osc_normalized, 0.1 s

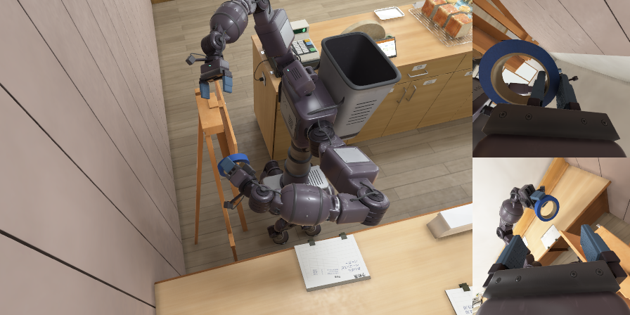R 467 118 1654, 17 84 -52, 73 -46 -50, 94. L 482 352 1539, 40 -91 -7, 46 13 88, 22. Camera 528 901 2378, -8 -56 -82, -97 23 -6

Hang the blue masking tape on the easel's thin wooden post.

[0.027, 0.011, -0.010, 0.038, 0.075, -0.078, -0.18, 0.023, -0.063, 0.093, -0.089, -0.011, -0.002, 1.00]
